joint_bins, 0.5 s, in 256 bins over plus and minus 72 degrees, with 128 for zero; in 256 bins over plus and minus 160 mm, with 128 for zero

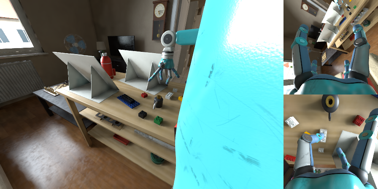R joints -20 75 14 101 76 -86 43, 274 -607 127, 0 0 -100, 75 -66 0, 48, tips 0 -31 123, 97 0 108, 0 31 123, -96 0 109. L joints 26 48 17 100 -60 92 -150, 421 310 407, 13 -96 -26, -96 -6 -26, 126, tips 0 73 123, 73 0 123, 0 -73 123, -73 0 123. Torso joints 482. Base. Head -60 30. Camera 122 -78 339, 44 -75 -50, -86 -51 0

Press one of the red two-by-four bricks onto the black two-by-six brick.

92 123 157 117 134 136 43 97 128 128 128 128 128 128 128 128 128 128 128 128 128 128 128 128 128 128 128 255 128 128 128 128 128 128 128 128 128 128 128 128 128 128 128 128 128 128
